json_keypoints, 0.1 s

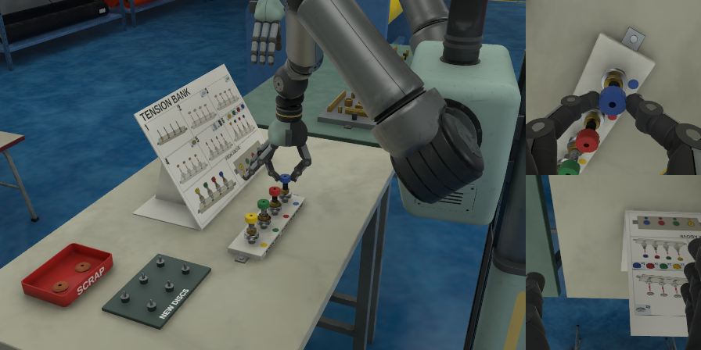R 528 -400 304, 0 0 -100, 0 100 0, 126, tips 0 -75 145, 23 74 147, 0 74 147, -23 74 147. L 404 -114 88, 4 1 -100, -96 -28 -4, 21, tips 0 20 145, 23 -87 140, 0 -19 147, -23 -94 136. Base. Camera 89 1028 701, 27 -84 -46, -95 -30 -1
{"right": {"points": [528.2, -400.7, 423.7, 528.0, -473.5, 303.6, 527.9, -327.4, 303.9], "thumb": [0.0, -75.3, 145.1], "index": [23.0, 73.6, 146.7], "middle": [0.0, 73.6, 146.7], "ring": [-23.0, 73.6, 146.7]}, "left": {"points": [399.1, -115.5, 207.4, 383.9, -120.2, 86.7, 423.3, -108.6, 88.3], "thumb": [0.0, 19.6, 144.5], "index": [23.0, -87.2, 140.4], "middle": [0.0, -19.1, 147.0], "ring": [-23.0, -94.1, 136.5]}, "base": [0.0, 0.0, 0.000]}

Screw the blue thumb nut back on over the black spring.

{"right": {"points": [528.1, -400.1, 423.9, 527.9, -473.0, 303.9, 527.9, -326.9, 304.0]}, "left": {"points": [398.8, -113.7, 206.7, 383.7, -113.7, 86.0, 422.9, -114.1, 87.5], "thumb": [0.0, 20.6, 144.5], "index": [23.0, -87.5, 140.2], "middle": [0.0, -18.1, 147.0], "ring": [-23.0, -93.9, 136.8]}}
